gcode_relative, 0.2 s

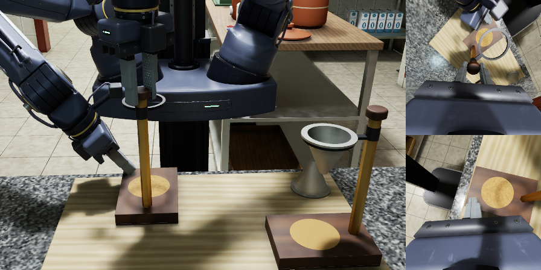R 392 -128 831, -19 55 -82, 94 33 0, 0. L 506 -85 1028, 0 0 -100, -71 70 0, 28. Base. Camera 1166 -36 1271, -90 7 -43, 7 100 1

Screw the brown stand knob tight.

T1 G91 G1 X0.0 Y0.0 Z0.0 A0.0 B0.0 C0.0 S0.3
T2 G91 G1 X0.2 Y0.3 Z0.0 A0.0 B0.0 C-21.9 S7.1
